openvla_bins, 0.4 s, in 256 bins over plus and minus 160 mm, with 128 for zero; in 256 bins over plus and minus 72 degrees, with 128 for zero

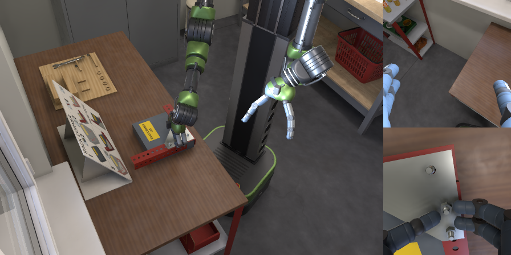R -61 57 1514, -4 68 73, 42 68 -60, 15, tips 0 -16 129, 12 16 130, -12 15 131. L 235 -5 1119, -30 94 17, -85 -34 40, 126, tips 0 75 145, 12 -74 147, -12 -74 147. Base. Camera 1229, 4 -67 -74

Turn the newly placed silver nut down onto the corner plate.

131 129 127 131 79 73 30 128 128 128 128 128 128 128 128 128 128 128 128 128 128 128 255 128 128 128 128 128 128 128 128 128 128 128 128
